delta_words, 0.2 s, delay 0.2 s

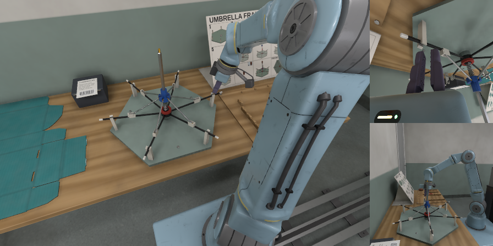R 112 405 523, -22 97 6, -30 -1 -95, 10. Base. Camera 1267, 0 75 66, 100 0 0

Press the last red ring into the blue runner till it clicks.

R right 57 down 7 away 7 tipnear 4 cw 27 tipright 6 open 40 B500500500
